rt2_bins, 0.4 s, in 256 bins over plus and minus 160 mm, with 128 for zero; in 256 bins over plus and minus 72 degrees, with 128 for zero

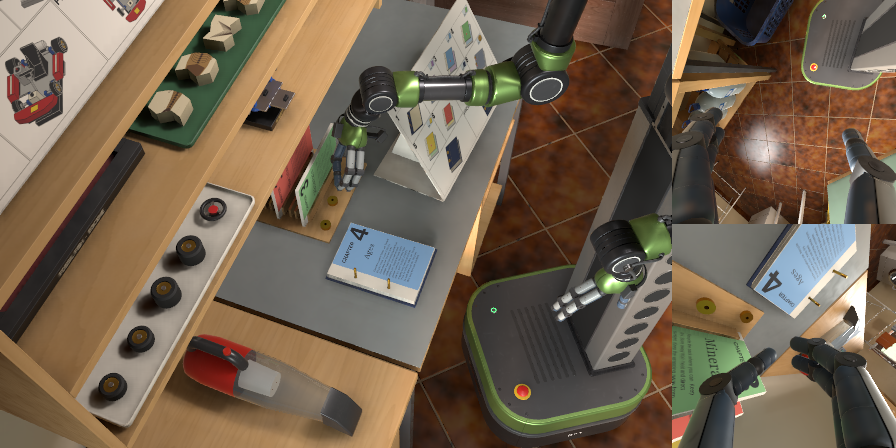R 568 -177 160, 36 56 -75, -32 83 46, 15, tips 0 -17 146, 12 15 146, -12 15 146. L 137 222 118, 28 1 -96, -96 -3 -28, 126, tips 0 75 145, 12 -74 147, -12 -74 147. Base. Camera 670 798 1485, -4 -55 -84, -98 19 -8

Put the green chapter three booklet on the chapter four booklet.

0 131 73 143 105 117 162 225 128 128 128 128 128 128 128 128 128 128 128 128 128 128 128 0 128 128 128 128 128 128 128 128 128 128 128 128
